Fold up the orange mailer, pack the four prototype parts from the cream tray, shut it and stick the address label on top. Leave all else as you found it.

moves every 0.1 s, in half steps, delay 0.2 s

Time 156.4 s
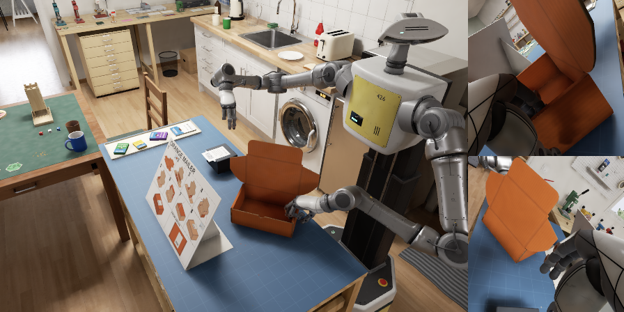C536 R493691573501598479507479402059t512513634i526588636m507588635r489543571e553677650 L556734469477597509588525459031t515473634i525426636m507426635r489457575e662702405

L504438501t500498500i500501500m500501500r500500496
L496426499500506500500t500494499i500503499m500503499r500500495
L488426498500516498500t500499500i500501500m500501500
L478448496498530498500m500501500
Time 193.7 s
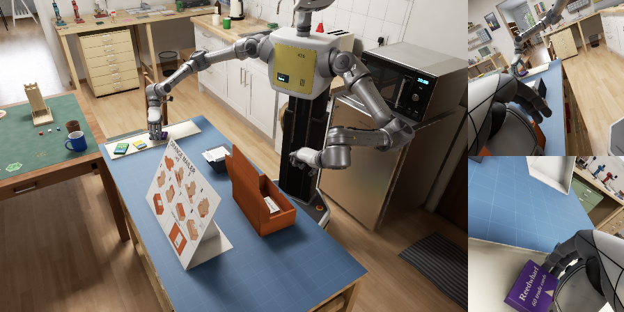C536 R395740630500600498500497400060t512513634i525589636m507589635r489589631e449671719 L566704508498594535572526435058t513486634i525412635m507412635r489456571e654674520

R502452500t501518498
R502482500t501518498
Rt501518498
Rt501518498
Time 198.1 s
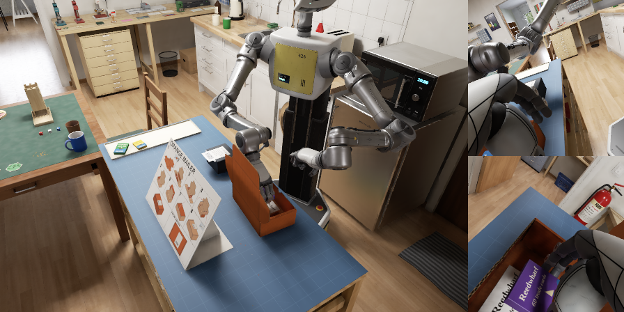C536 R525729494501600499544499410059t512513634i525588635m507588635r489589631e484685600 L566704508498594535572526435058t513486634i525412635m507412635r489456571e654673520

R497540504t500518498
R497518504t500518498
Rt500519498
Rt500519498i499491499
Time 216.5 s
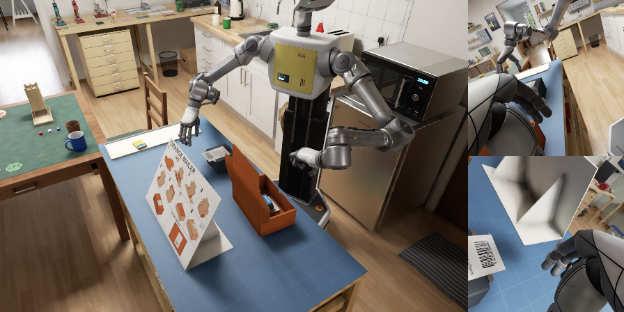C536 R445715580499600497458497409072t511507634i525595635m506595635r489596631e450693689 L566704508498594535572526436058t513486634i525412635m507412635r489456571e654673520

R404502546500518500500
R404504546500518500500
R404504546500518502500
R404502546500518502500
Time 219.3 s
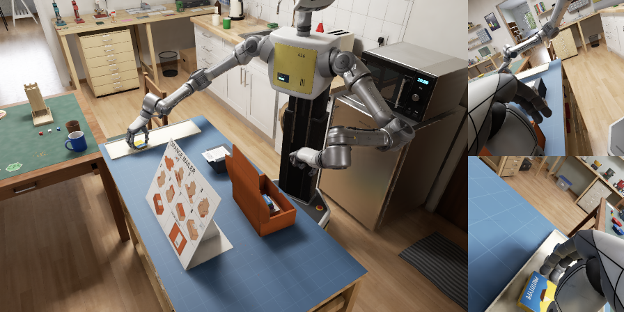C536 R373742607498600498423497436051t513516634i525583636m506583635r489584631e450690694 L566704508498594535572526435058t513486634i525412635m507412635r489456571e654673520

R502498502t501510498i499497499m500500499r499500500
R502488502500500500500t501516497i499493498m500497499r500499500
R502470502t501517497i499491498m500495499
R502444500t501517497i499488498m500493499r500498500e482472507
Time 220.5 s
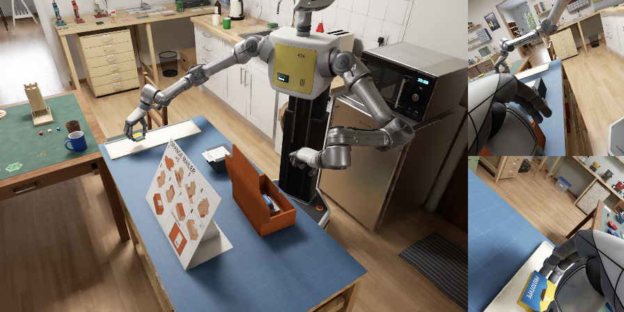C536 R373730607498600498423497436045t513519634i525580635m506580635r489578631e446684696 L566704508498594535572526435058t513486634i525412635m507412635r489456571e654673520

R502496502t501518497
Rt501518497
Rt500518497
Rt500518497
Rt500518497
R511476494t500518497
R528436483t500518497
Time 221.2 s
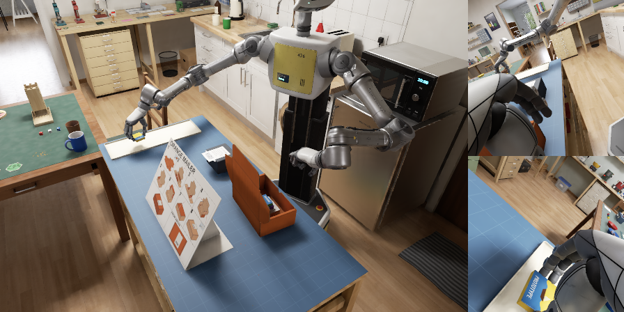C536 R373730608498600498423497436045t513519634i525580635m506580636r489577631e446684696 L566704508498594535572526435058t513486634i525412635m507412635r489456571e654673520

R550420472500496500500t500518497
R571432466500492500500t500518497
R588456463500486500500t500518497
R599480461500482498500t500518497
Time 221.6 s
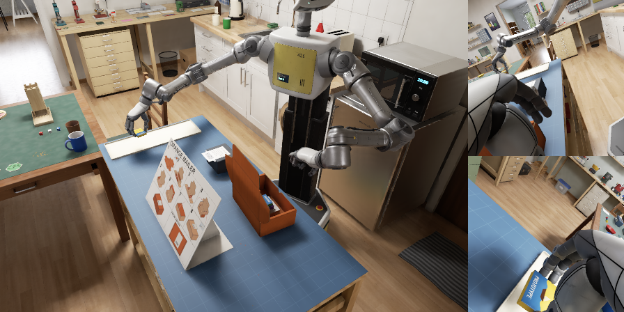C536 R379720604497600498424496435045t513519634i525580635m506580636r489577631e445682697 L566704508498594535572526435058t513486634i525412635m507412635r489456571e654673520

R602494462500482498500t500518497
R602498462500480498500t500518497
R602496462500480498500t500518497
R603496460500480498500t500518497
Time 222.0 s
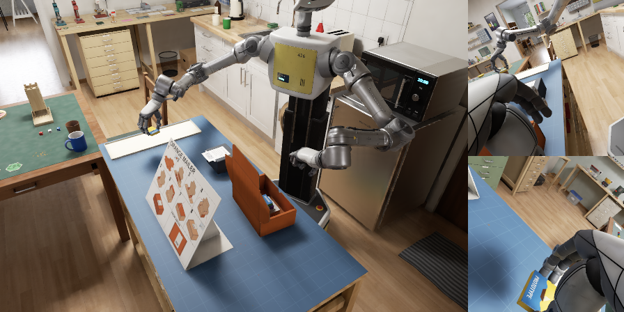C536 R399714595497600497432496427045t513519634i525580635m506580636r489577631e446683698 L566704508498594535572526435058t513486634i525412635m507412635r489456571e654673520

R603498460500480498500t500518497
R602498462500480498500t500518497i499490498
R604496462500480498500t500518497
R600494461500480500500t500518497
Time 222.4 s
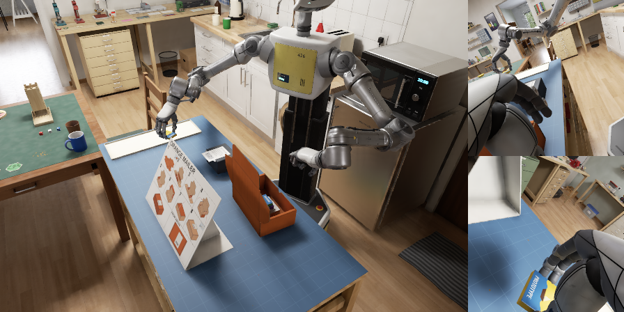C536 R421714586498600497443497418045t513519634i525580635m506580636r489577631e448687694 L566704508498594535572526435058t513486634i525412635m507412635r489456571e654673520

R600496461500480500500t500518497
R600498461500480498500t499518497
R600498463500480498500t499518497
R600496463498480498500t499518497
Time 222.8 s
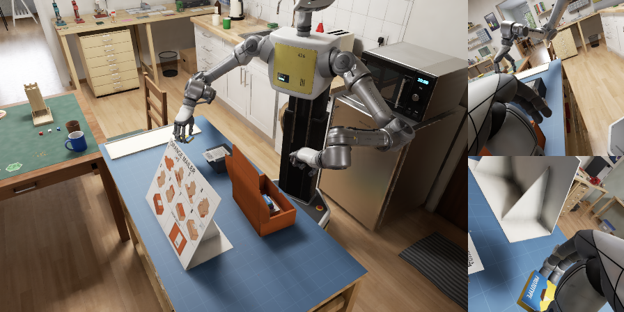C536 R443713577498600497456497410045t513519634i525580635m506580636r489577631e449692686 L566704508498594535572526435058t513486634i525412635m507412635r489456571e654673520

R602496464498482498500t499518497
R602496464500482500500t499518497
R600496461500480500500t499518497
R599498461500480498500t499518497
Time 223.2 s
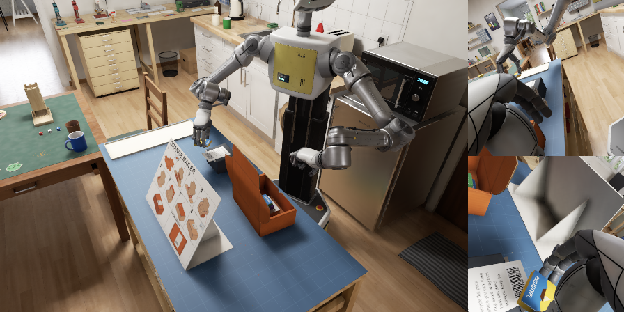C536 R465713569499600497469497405045t513519634i525580635m506580636r489577631e452697674 L566704508498594535572526435058t513486634i525412635m507412635r489456571e654673520

R597498459500478498500t499518497
R594498452500476500500t499518497
R586498440498472500500t499518497
R576498430498468498500t499518497
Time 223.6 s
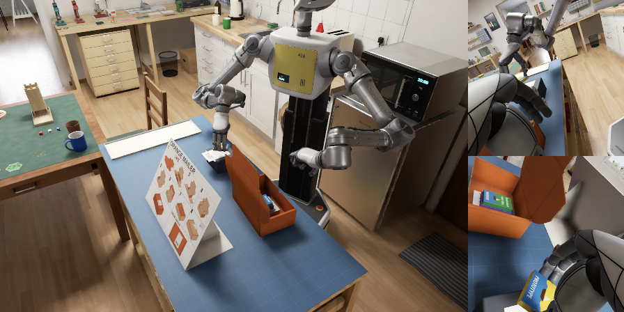C536 R487713559499600497485497401045t513519634i525580635m506580636r489577631e457701658 L566704508498594535572526435058t513486634i525412635m507412635r489456571e654673520

R567498421500466498500t499518497
R558498415498462498500t499518497
R549498409498460498500t499518497
R545498407498462498500t499518497
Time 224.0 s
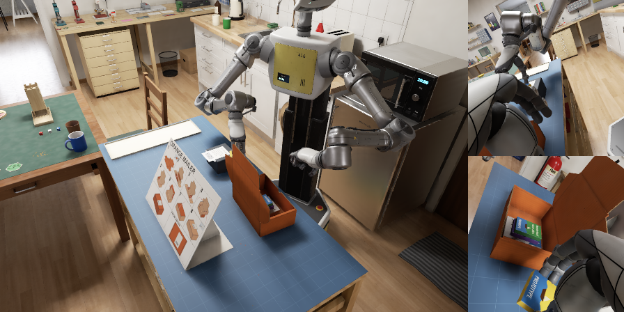C536 R505713544500600498508498400045t513519634i525580635m506580636r489577631e462699639 L566704508498594535572526435058t513486634i525412635m507412635r489456571e654673520

R543498406496466497500t499518497
R541498406496474499500t499518497
R536500403496484499500t499518497
R534502402496492497500t498518497
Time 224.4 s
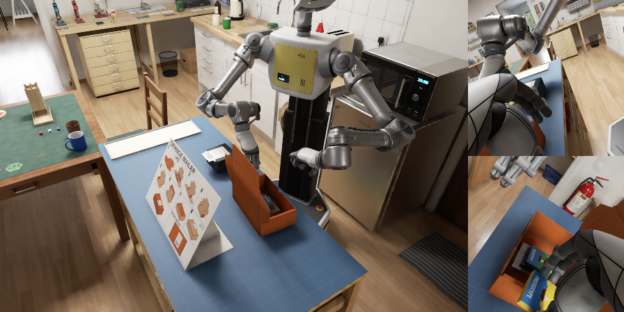C536 R516713523501600498536498407045t513519634i525580635m507580636r489577631e466691620 L566704508498594535572526435058t513486634i525412635m507412635r489456571e654673520

R529512410t498518497
R522532425t498518497
R513552452t498518497
R503566482t498518497m500493498
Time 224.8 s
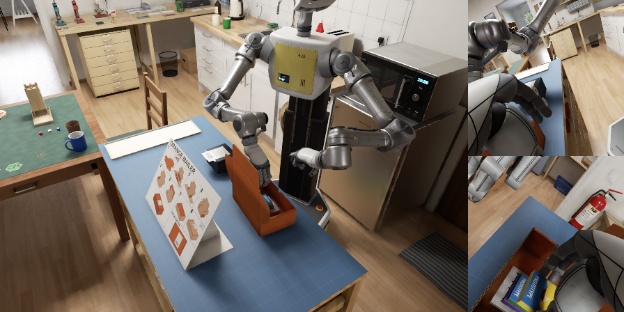C536 R524715501502600499544498410045t513519634i525580635m507580636r489577631e477683603 L566704507498594535572526435058t513486634i525412635m507412635r489456571e654673520

R498562500t498518497
R495548503t498518497
R497528504t498518497
Rt498518497i500490499
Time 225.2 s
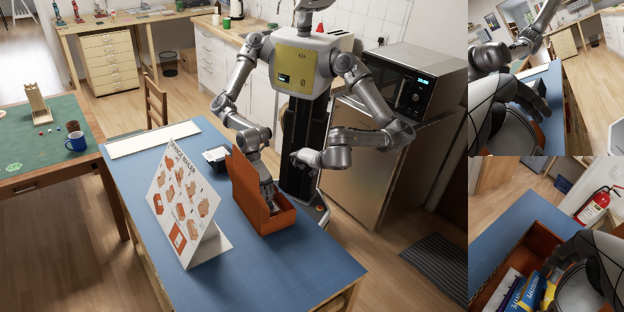C536 R526728494502600498544497410045t513519634i525580635m507580635r489577631e485686600 L566704508498594535572526435058t513486634i525412635m507412635r489456571e654673520

Rt498518497m499494498
R497500504t498518497
Rt498518497i499490498
Rt499509499i499495499m500497499
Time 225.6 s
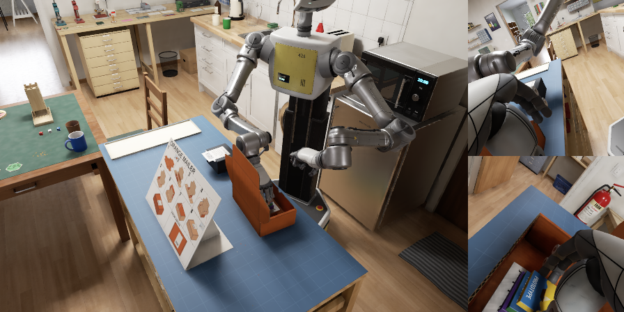C536 R526732494502600497544496410045t513518634i525580636m507580635r489577631e485688601 L566704508498594535572526436058t513486634i525412635m507412635r489456571e654673520

Rt500501500i499500500m501500500
Rt500499500i500501500m500501500r500501500
Rm500501500
Ri501501500m500501500r500502500
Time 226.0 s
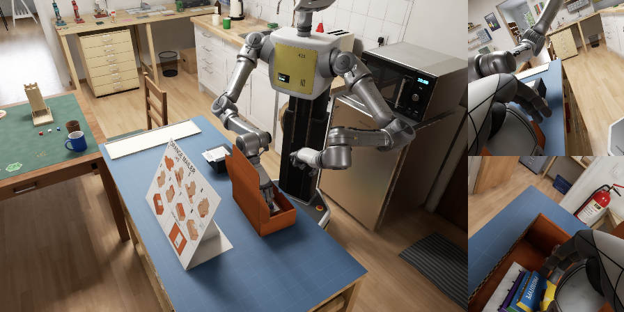C536 R526732494502600497544496410047t513517634i525580636m506580635r489577631e485688601 L566704508498594535572526436058t513486634i525412635m507412635r489456571e654673520

Rt500499500i500501500m500501500r500502500
Rt499496500i500504500m500504500r500505500
Rr500505500
Rt500498500i500503500m500503500
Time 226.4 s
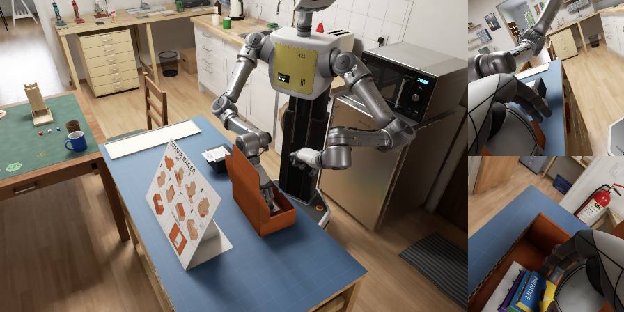C536 R526732494502600497544496410049t513516634i526582636m506582635r489579631e485688601 L566704508498594535572526435058t513486634i525412635m507412635r489456571e654673520

Rt500502500i500502500r500503500
R502484502t500499500i500504500m500503500r500505501
R502458502m500504500r500505501
R498432510i499503500
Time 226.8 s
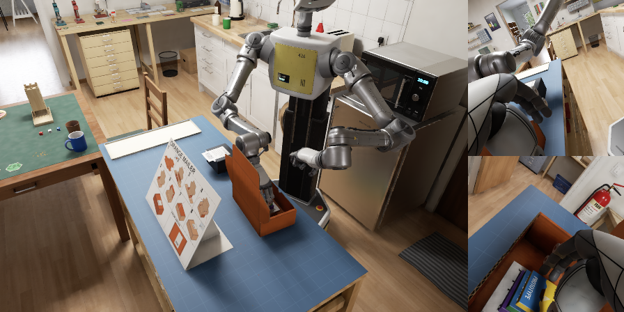C536 R526732494502600497544497410056t512513634i525585636m506586635r489584631e485688601 L566704508498594535572526435058t513486634i525412635m507412635r489456571e654673520

R494414521r500502500e469466494
R486414544
R476434575502500500500
R471452594
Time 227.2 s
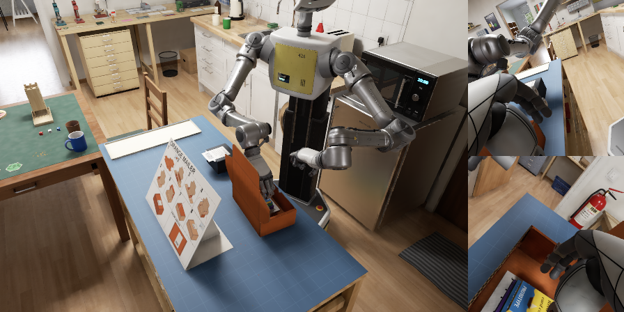C536 R525719496502600497543496410061t512512634i525589636m507589635r489589632e481684601 L566704508498594535572526436058t513486634i525412635m507412635r489456571e654673520

R470458598
R470460598
R470462600
R476470579
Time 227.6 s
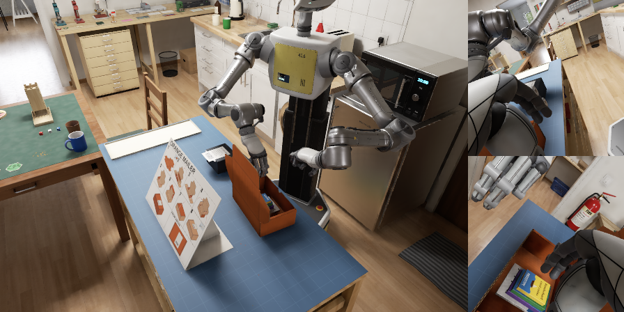C536 R520707514501600496543496410061t512512634i525589636m506589635r489590631e468685612 L566704508498594535572526436058t513486634i525412635m507412635r489456571e654673520

R489486539
hold
hold
hold
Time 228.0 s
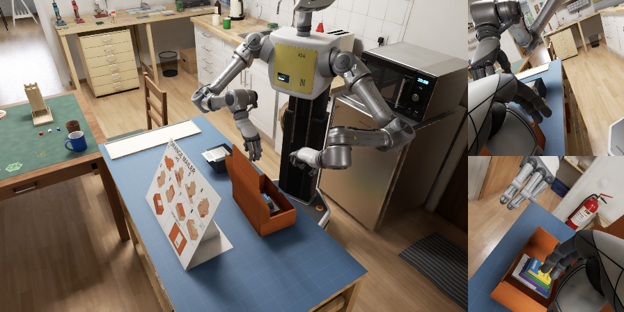C536 R515701529501600496543496410061t512512634i525589636m506589635r489590631e460686622 L566704508498594535572526436058t513486634i525412635m507412635r489456571e654673520

R499498506
hold
B500504497
B500511493
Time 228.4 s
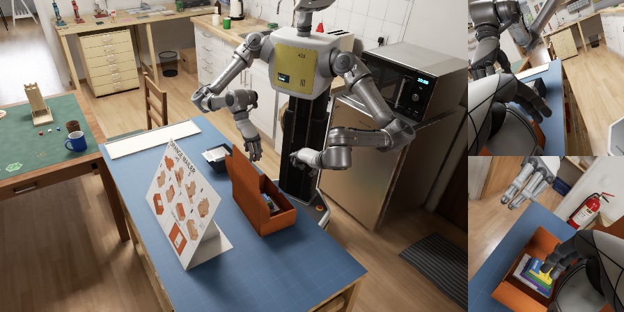C536 R515701529501600497543497410061t512512634i525589636m506589635r489590631e460685622 L566704507498594535572526435058t513486634i525412635m507412635r489456571e654673520

B499519488
B499527483
B500535478
B500541474
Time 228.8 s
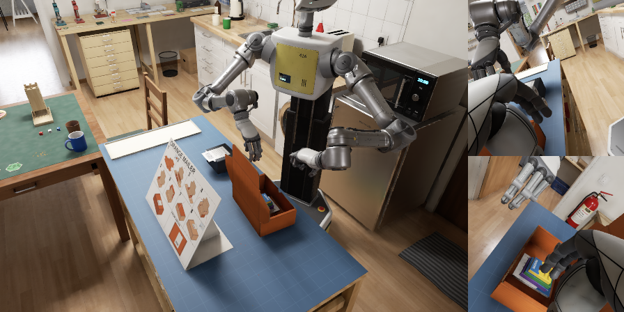C536 R516701528502600497542497409061t512512634i525589636m506589635r489590631e463685622 L566704506499594535571526434058t513486634i525412635m507412635r489456571e655673516

B500547470
B500552466
B500556463
B500560462
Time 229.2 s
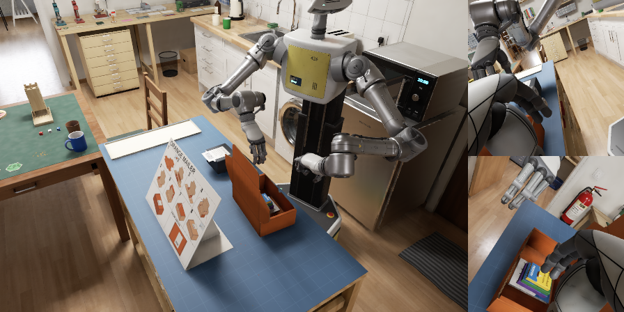C536 R521701524501600497534497406061t512512634i525589636m506589635r489590631e475685621 L569704497501594535565526429058t513486634i525412635m507412635r489456571e658673500

B500562460
B500563459
B500564459
B501563459
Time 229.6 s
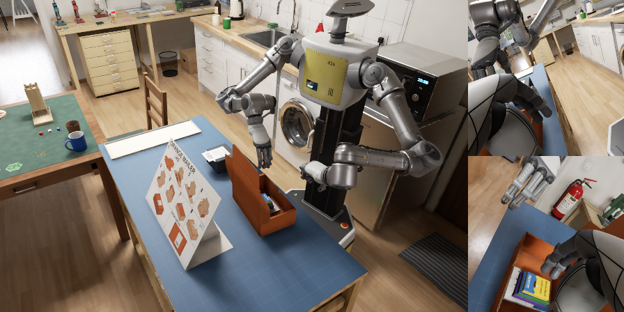C536 R527701516501600497523497403061t512512634i525589636m506589635r489590631e493685619 L572704484505594535556526421058t513486634i525412635m507412635r489456571e660673477

B501561461
B500559463
B500555464
B500550467
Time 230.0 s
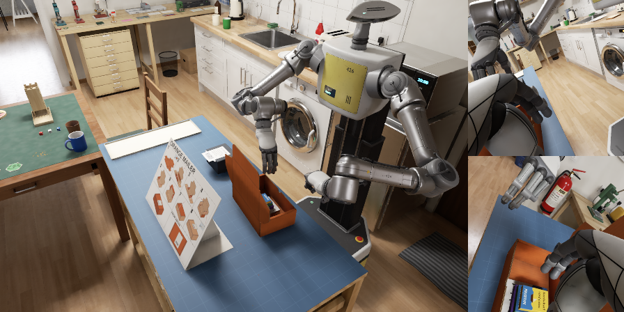C536 R532701507500600497511497401061t512512634i525589636m506589635r489590631e511685613 L573704470509594534546526415058t513486634i525412635m507412635r489456571e660673452

B500545471
B499539475
B499532479
B500525484
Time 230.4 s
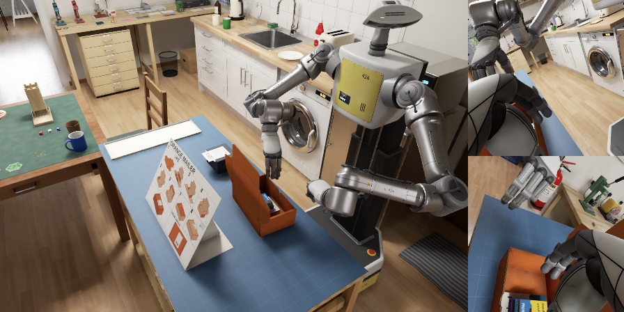C536 R536701500500600497501497400061t512512634i525589636m506589635r489590631e525685608 L572704459513594533537526411058t513486634i525412635m507412635r489456571e657673432

B500517489
B500509494
hold
hold
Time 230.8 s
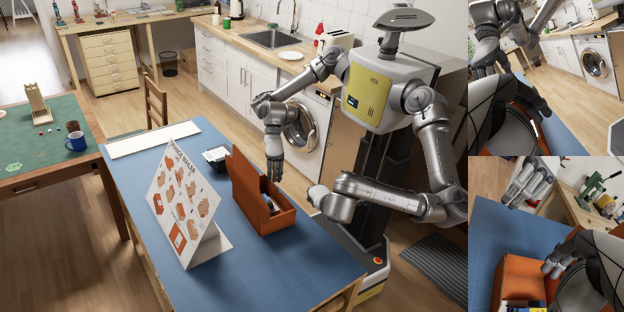C536 R537701496500600497495497400061t512512634i525589636m506589635r489590631e532685604 L572704453514594532533526409058t513486634i525412635m507412635r489456571e654673422

hold
hold
hold
Lt500501500i500498500
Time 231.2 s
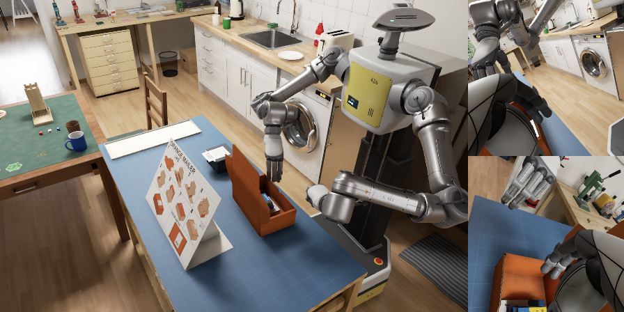C536 R537701497500600497495497400061t512512634i525589636m506589635r489590631e533685604 L571704453515594532532526409058t513486634i525412635m507412635r489456571e654673421

Lt499506501i500493502m500496501r500501505
Lt498514501i500488502m500488501r499500526
Lt497519500i500481500m500481501r498471554
Lt497517498i499484498m499481499r498441553
